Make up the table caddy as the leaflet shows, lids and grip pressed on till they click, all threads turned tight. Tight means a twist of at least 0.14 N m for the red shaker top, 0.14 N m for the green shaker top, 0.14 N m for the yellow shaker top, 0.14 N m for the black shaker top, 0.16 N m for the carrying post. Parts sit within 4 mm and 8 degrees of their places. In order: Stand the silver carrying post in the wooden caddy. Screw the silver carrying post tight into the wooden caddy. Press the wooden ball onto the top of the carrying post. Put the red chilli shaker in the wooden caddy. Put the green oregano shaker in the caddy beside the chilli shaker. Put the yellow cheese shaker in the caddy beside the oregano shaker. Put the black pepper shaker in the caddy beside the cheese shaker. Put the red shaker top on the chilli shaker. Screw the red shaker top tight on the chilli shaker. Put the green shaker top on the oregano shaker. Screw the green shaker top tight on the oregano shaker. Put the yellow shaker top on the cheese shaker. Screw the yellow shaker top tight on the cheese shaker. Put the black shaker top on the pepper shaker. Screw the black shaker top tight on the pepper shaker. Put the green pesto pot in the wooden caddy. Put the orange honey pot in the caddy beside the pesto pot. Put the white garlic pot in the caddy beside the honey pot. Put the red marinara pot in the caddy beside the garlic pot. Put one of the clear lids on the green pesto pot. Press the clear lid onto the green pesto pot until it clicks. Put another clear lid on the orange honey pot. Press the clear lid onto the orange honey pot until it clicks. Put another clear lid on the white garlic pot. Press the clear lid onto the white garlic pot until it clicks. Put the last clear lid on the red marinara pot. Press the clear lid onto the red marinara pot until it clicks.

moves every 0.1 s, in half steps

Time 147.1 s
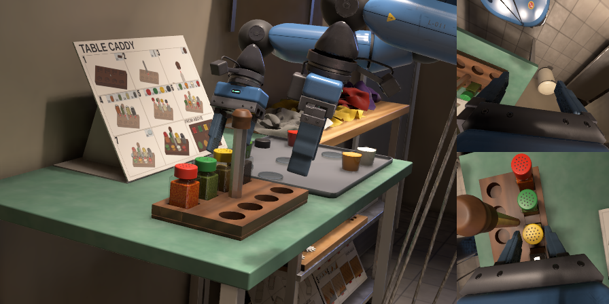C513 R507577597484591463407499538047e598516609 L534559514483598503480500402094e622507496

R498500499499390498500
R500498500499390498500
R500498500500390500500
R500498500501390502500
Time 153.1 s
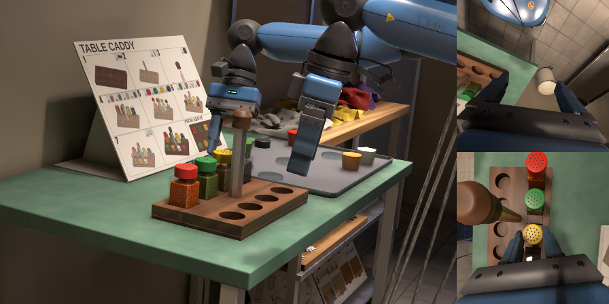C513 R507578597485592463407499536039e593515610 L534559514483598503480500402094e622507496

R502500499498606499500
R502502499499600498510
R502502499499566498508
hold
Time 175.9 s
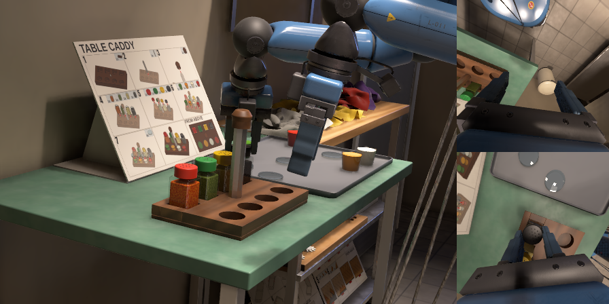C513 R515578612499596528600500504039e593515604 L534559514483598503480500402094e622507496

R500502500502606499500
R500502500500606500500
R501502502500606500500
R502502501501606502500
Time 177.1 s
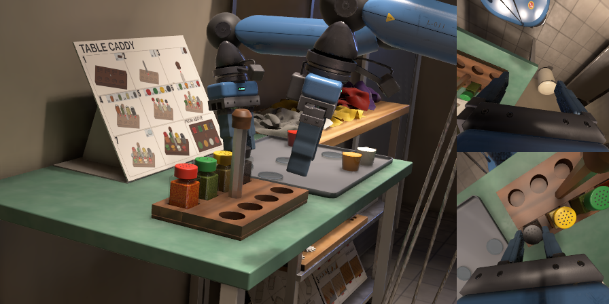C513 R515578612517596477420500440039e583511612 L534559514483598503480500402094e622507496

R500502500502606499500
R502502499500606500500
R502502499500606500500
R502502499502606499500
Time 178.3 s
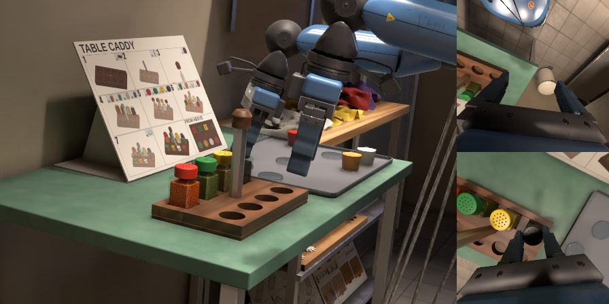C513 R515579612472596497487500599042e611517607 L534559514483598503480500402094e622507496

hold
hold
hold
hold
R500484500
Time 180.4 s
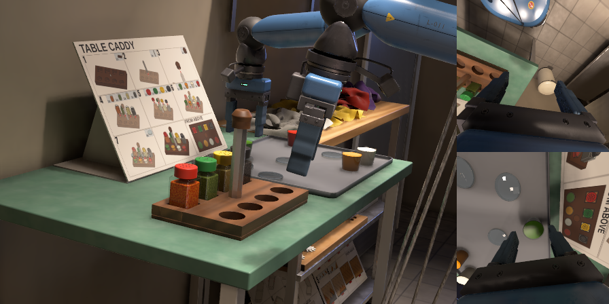C513 R519585686500600499408500540062e578504637 L534559514483598503480500402094e622507496

hold
hold
hold
hold
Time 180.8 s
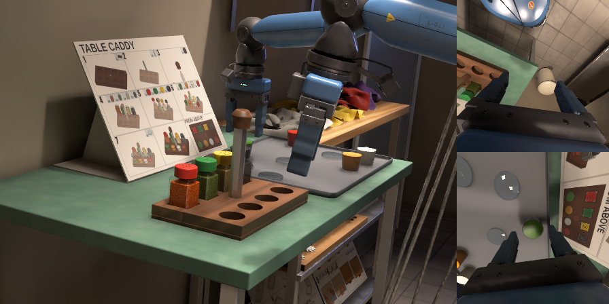C513 R519585686500600500408500540062e578504637 L534559514483598503480500402094e622507496

R500514500
R502528499
R502530499
R500526500
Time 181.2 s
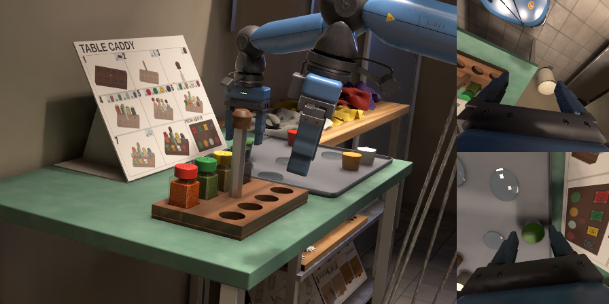C513 R519590686500600500408500540062e577503639 L534559514483598503480500402094e622507496

R499516498
hold
R500500500
hold
R500500500502500499482
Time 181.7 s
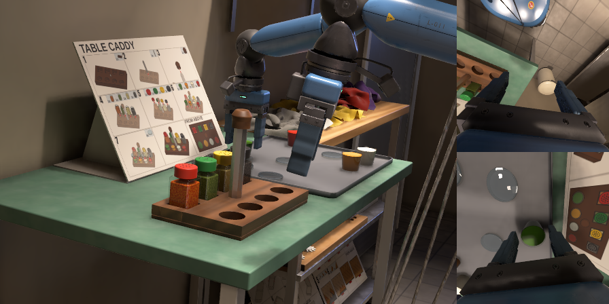C513 R519592686500600500408500540062e576502639 L534559514483598503480500402094e622507496

hold
hold
R500498500
hold
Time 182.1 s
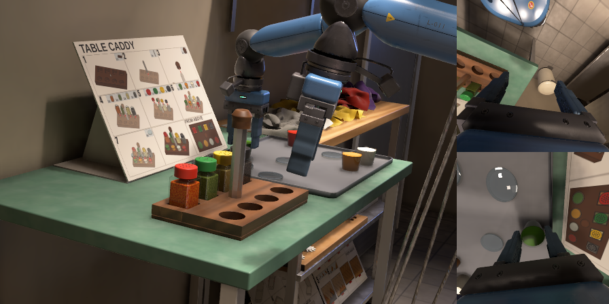C513 R519592686500600500408500540047e576502639 L534559514483598503480500402094e622507496

hold
R500500500500500500496
hold
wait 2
R500486500
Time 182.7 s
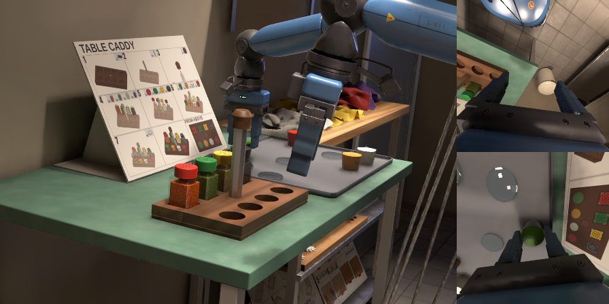C513 R519592686500600500408500540046e576502639 L534559514483598503480500402094e622507496

R496472493
R484464469498504501500
R469462440496506501500
R453466414496508501500
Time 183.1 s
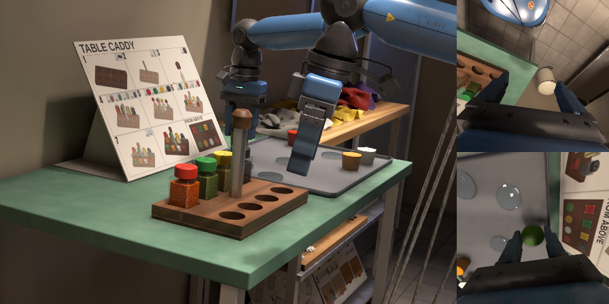C513 R517586681500600499409500542046e578505634 L534559514483598503480499402094e622507496

R443472396496512501500
R439474389495512504500
R441474388495512504500
R445474387494510502500
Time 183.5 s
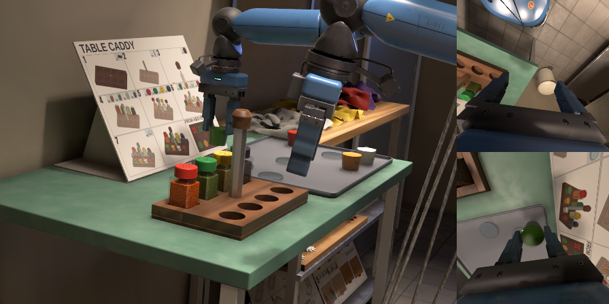C513 R502579655498600496413500550046e576506625 L534559514483598503480500402094e622507496

R449472386496506501500
R454472384497502503500
R460472381497500503500
R467472378496496501500
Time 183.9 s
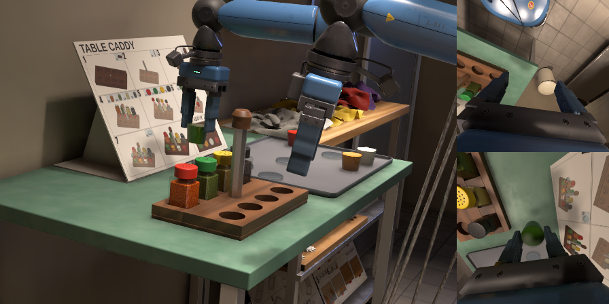C513 R492573629496600494415500552046e572506616 L534559514483598503480499402094e622507496

R474472378496492501500
R483472376498486501500
R494472376500480500500
R508472376500474500500
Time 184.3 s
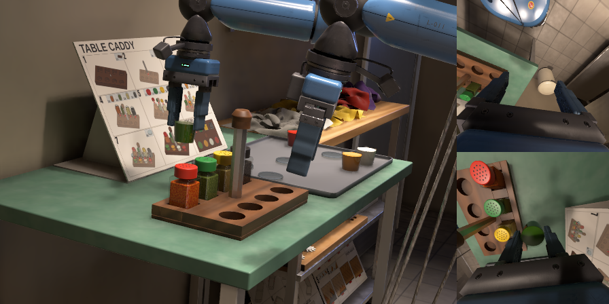C513 R488567602496600493410500543046e570506606 L534559514483598503480500402094e622507496

R522472378500466500500
R539476381502458499500
R556480389506450498500
R571486397506444498500
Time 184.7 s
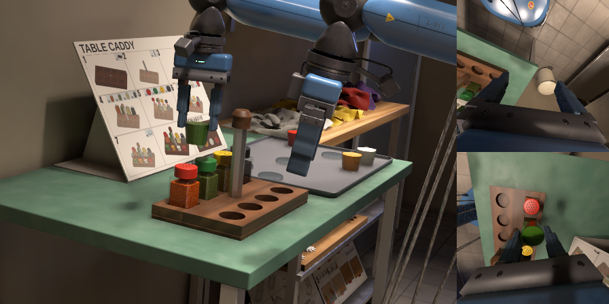C513 R496561575499600495401499513046e575507597 L534559514483598503480500402094e622507496

R576500406506442498500
R567536423506450498500
R552570443504462501500
R532588467502476499500
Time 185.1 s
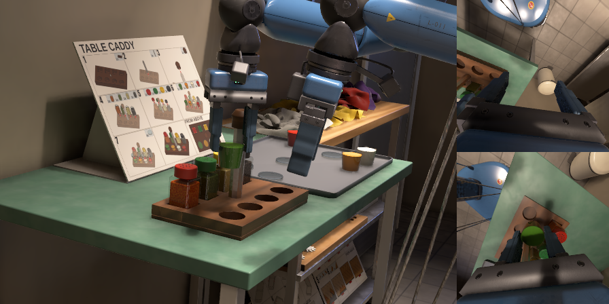C513 R510566559500600500402500478046e583510592 L534559514483598503480500402094e622507496

R513590488500490500500
R501568498
R500542500
R500518500
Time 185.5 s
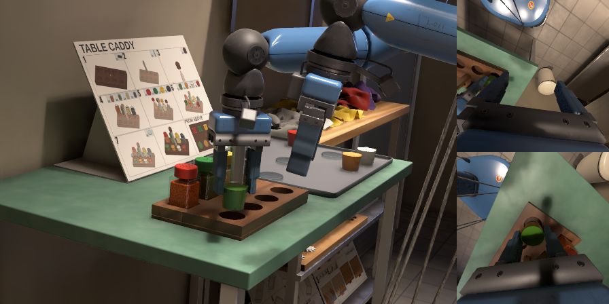C513 R512583556500600500404500471046e583510591 L534559514483598503480500402094e622507496

hold
hold
hold
hold
hold
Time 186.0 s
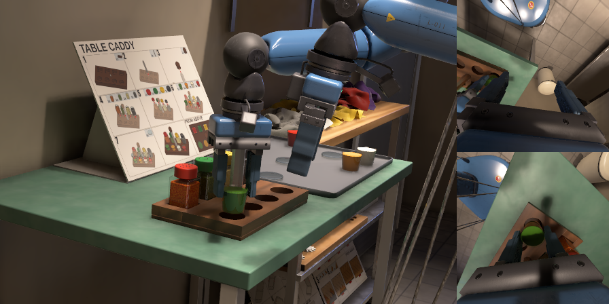C513 R513584556500600500404500471046e583510591 L534559514483598503480500402094e622507496

hold
R499508498
R501516498
R501520498
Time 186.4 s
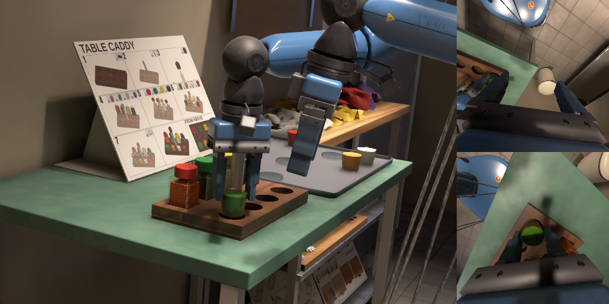C513 R512586556500600500404500471046e582510590 L534559514483598503480500402094e622507496

R500522500
R500518500
R500514500500500500510
hold
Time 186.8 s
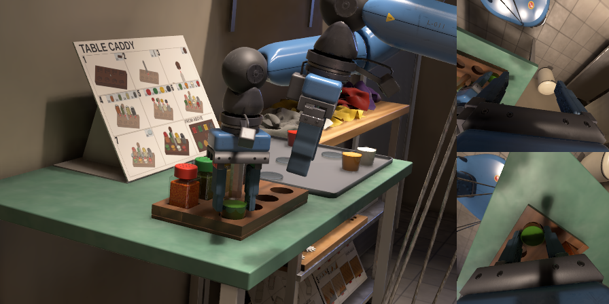C513 R513591556500600500404500471046e581509590 L534559514483598503480500402094e622507496

hold
hold
hold
hold
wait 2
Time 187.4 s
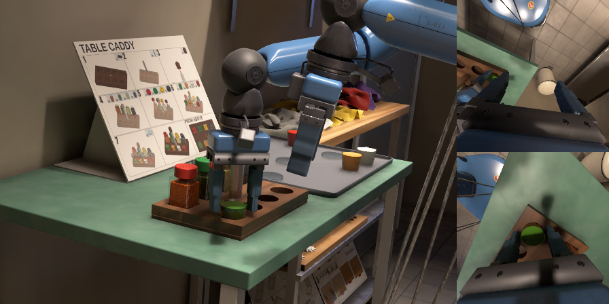C513 R513591556500600500404500471056e581509590 L534559514483598503480500402094e622507496

R500486500
R501466502
R506442505498498501500
R519426513498494499507
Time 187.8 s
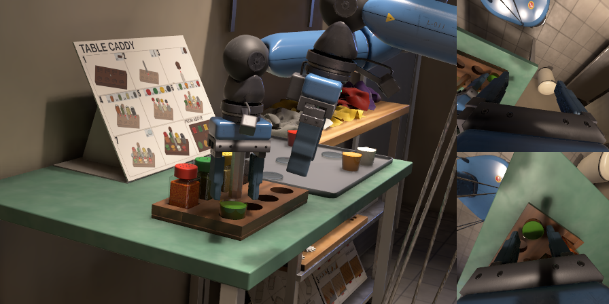C513 R513583556500600500404500471056e584510591 L534559514483598503480500402094e622507496

R547430532498486499500
R576448552498480499500
R596472569495474497500
R602490580494470495500
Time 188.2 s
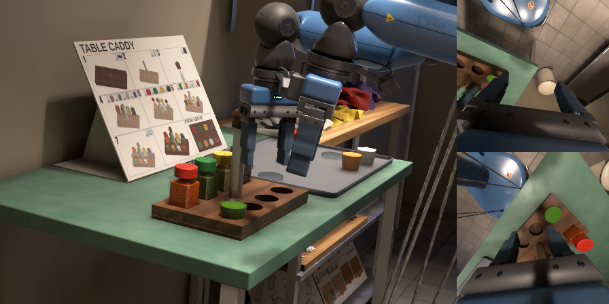C513 R525572564500600497408499460058e601516600 L534559514483598503480500402094e622507496

R600502587496468495500
R593506593497468497500
R585506600496468495500
R578508606496468495500
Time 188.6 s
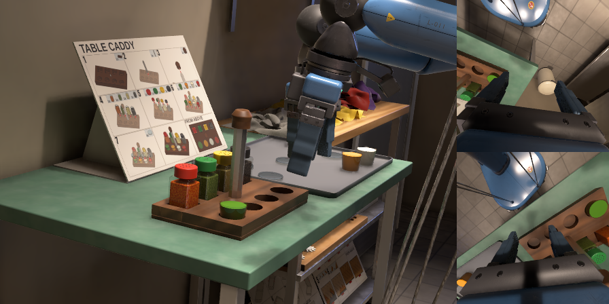C513 R548572587505600493423499437063e623517609 L534559514483598503480500402094e622507496

R571510610497470497500
R568512613499470496500
R561514617499468496500
R555516619499470496500
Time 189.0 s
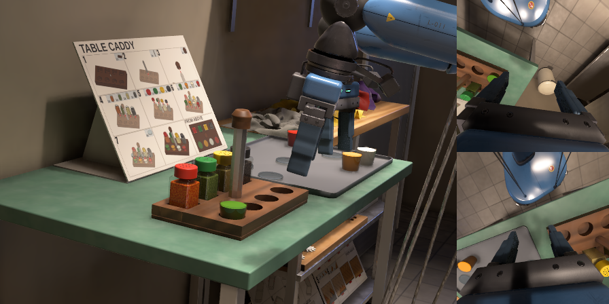C513 R563574611509599492439499420063e636515603 L534559514483598503480500402094e622507496

R550516623501470496500
R546516624501470496500
R542518625501472496500
R538518626501472496500
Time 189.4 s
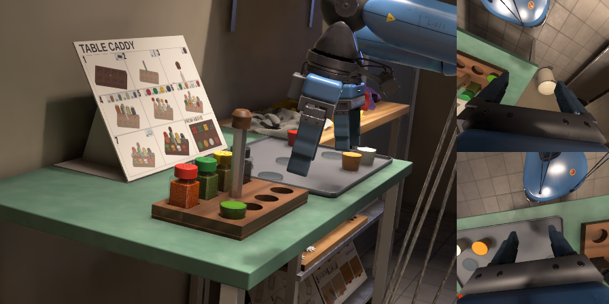C513 R572577635512599492456498410063e630516596 L534559514483598503480500402094e622507496

R535520627501470496500
R532520626503472495500
R529518617503474497500
R524516601501478498500
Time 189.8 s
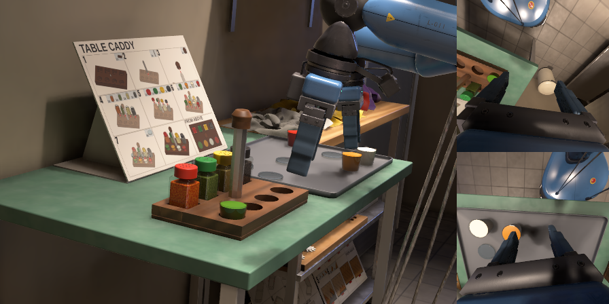C513 R580582665516599495478499402063e618517603 L534559514483598503480500402094e622507496

R516514573501486498500
R509514543501492498500
hold
R501502504502498499500
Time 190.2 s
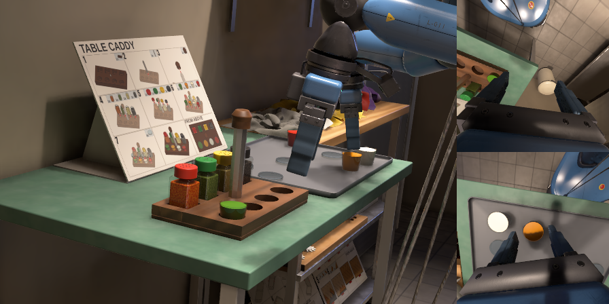C513 R582585676517598496485499401063e613517610 L534559514483598503480500402094e622507496

hold
hold
hold
R500514500
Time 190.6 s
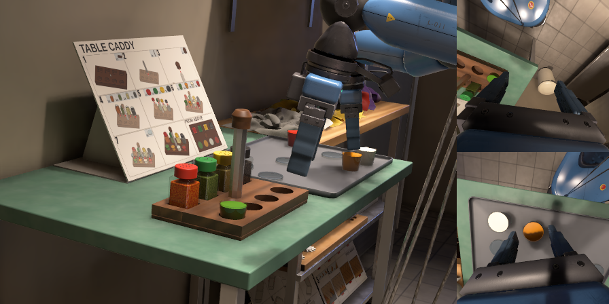C513 R582585675517598497485500401063e614517610 L534559514483598503480500402094e622507496

R500528500
R500532500
R500528500
R500516500
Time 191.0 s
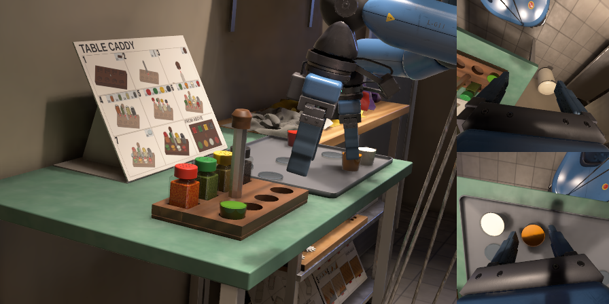C513 R582590675517598497485500401063e613517610 L534559514483598503480500402094e622507496

hold
R500500500
hold
R500500500500500500481
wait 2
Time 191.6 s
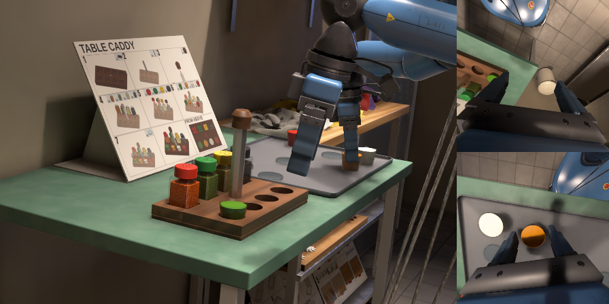C513 R582592675517598497485500401060e613517611 L534559514483598503480500402094e622507496

hold
hold
hold
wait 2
R499486498
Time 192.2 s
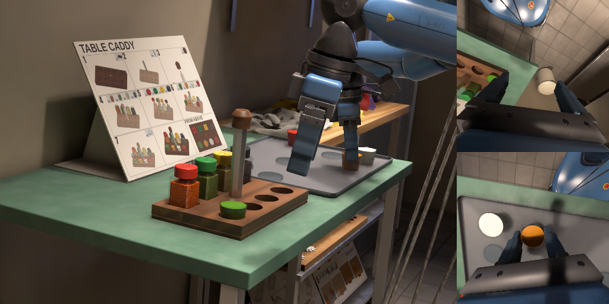C513 R582592675517598497485500401046e613517611 L534559514483598503480500402094e622507496

R498470492500498500500
R487462471500488500500
R476462441500480500500
R464472410501470502500
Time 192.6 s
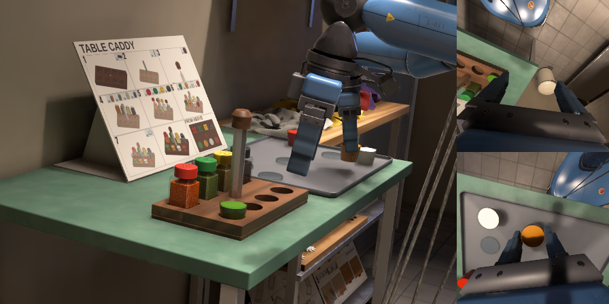C513 R579585669517598499494500400046e616517605 L534559514483598503480499402094e622507496

R456484390501462502500
R451492381499460502500
R449494380498460501500
R449494382498458501500
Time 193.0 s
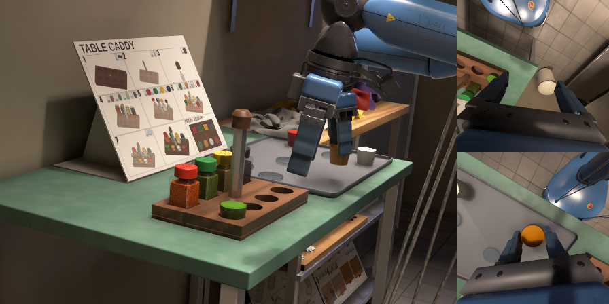C513 R569582643516599505524501403046e627516600 L534559514483598503480500402094e622507496

R449496382499458502500
R449496380497458503500
R449494380496458501500
R447494380498456501500
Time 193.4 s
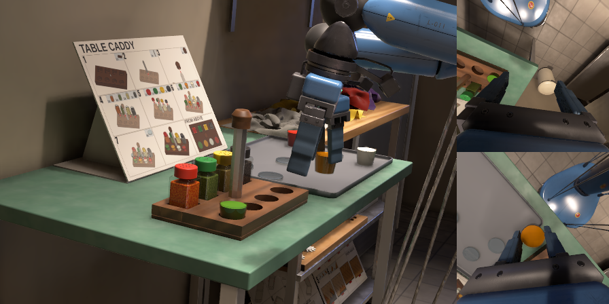C513 R558580617513599509554500416046e629516606 L534559514483598503480499402094e622507496

R444494379498456501500
R444494379498456501500
R443496381498452501500
R441498382498448499500
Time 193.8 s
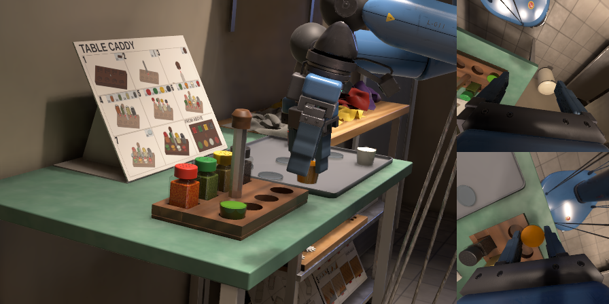C513 R546579591509599514580501439046e616517607 L534559514483598503480499402094e622507496

R437498388498448499500
R427500405500450500500
R422504430500456500500
R424508471500472500500
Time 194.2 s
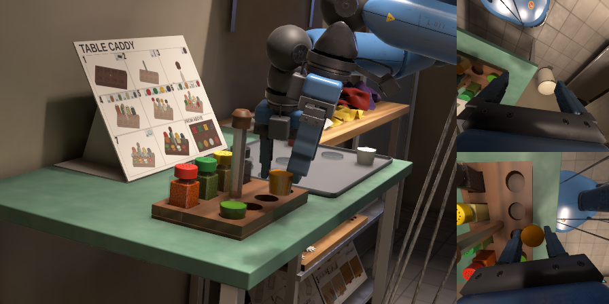C513 R533580572505598517595500469046e598515598 L534559514483598503480500402094e622507496

R433512506
R454518514
R480520508
R495512504
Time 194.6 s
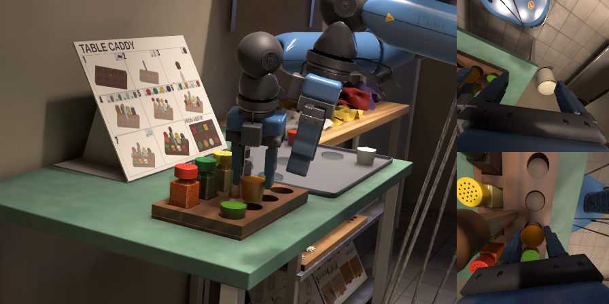C513 R521584571504598517597500477046e590513595 L534559514483598503480500402094e622507496

hold
hold
R500500500
hold
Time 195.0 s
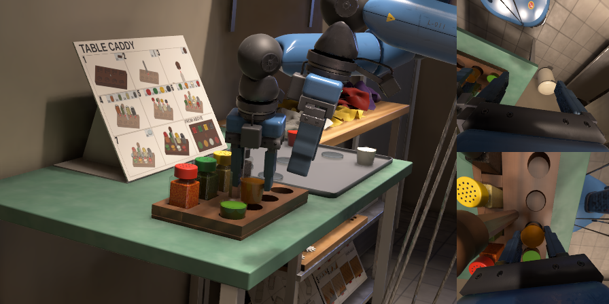C513 R521584571504599517597500477046e590513595 L534559514483598503480500402094e622507496

R500500500
hold
hold
R502508499
